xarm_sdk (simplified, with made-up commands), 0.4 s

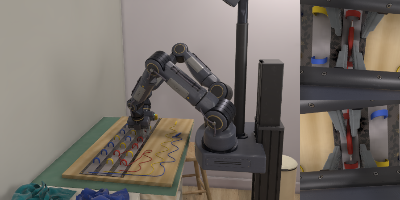R 475 -120 842, 1 38 -93, 100 -2 0, 41. L 476 -77 842, 0 -38 -93, -100 2 0, 10. Base. Camera 64 1595 1478, 20 -95 -25, -98 -20 -3
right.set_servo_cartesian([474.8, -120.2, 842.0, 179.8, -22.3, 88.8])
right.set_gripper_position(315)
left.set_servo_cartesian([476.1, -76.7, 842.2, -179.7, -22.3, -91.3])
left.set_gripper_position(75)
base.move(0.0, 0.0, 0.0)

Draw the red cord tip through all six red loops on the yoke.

right.set_servo_cartesian([474.1, -167.9, 842.4, 179.7, -22.3, 88.8])
left.set_servo_cartesian([474.6, -124.6, 841.4, -179.7, -22.3, -91.3])
left.set_gripper_position(6)
